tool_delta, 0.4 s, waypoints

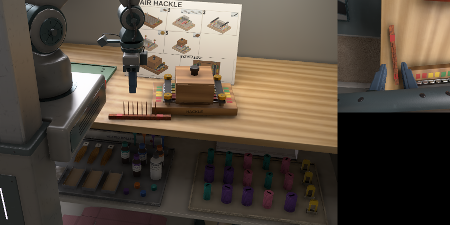R -99 600 1216, 0 100 0, 0 0 100, 28. Base. Camera 716, 1 49 87, 100 -2 0

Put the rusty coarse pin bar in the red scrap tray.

R482502529500500500500 B500500500
